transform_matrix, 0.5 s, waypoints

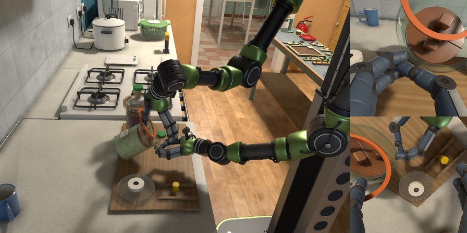R 587 13 204, -6 -1 -100, -65 76 4, 126, tips 0 -71 147, 12 74 146, -12 73 146. L 579 -22 92, 98 -8 -16, -8 -100 -1, 0, tips 0 -8 137, 12 -9 144, -12 -6 143. Base. Camera 669 843 774, -14 -84 -53, -99 13 6
right matrix: -0.757 -0.650 -0.065 0.587 -0.651 0.759 -0.008 0.013 0.054 0.036 -0.998 0.204; gripper: 0.126; thumb: 0.000 -0.071 0.147; index: 0.012 0.074 0.146; middle: -0.012 0.073 0.146
left matrix: 0.160 -0.084 0.984 0.579 -0.022 -0.996 -0.082 -0.022 0.987 -0.008 -0.161 0.092; gripper: 0.000; thumb: 0.000 -0.008 0.137; index: 0.012 -0.009 0.144; middle: -0.012 -0.006 0.143
base: 0.000 0.000 0.000

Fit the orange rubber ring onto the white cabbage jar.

right matrix: -0.757 -0.645 -0.104 0.584 -0.650 0.760 0.023 0.014 0.064 0.085 -0.994 0.197; gripper: 0.112; thumb: 0.000 -0.057 0.151; middle: -0.012 0.072 0.146
left matrix: 0.151 -0.094 0.984 0.577 -0.017 -0.996 -0.093 -0.023 0.988 -0.003 -0.152 0.092; thumb: 0.000 -0.021 0.127; index: 0.012 0.011 0.134; middle: -0.012 0.011 0.134
